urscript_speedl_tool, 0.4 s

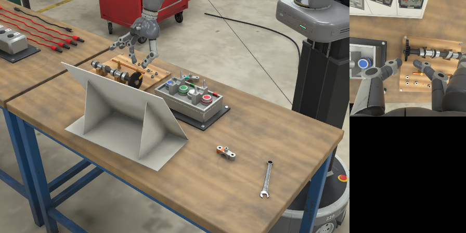R -149 861 1580, -25 95 -20, -80 -8 59, 28, tips 0 -27 175, 30 125 157, 0 24 178, -30 125 157. Base. Camera 1803, -1 58 81, 100 1 0

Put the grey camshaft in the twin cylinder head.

speedl(in_tool([-0.011, -0.005, 0.036, -0.05, 0.06, 0.15]), a=5)
rq_move(209)
set_thumb([0.000, 0.000, 0.000])
set_index([0.000, 0.000, 0.000])
set_middle([0.000, 0.000, 0.000])
set_ring([0.000, 0.000, 0.000])
set_base([0.000, 0.000, 0.000])
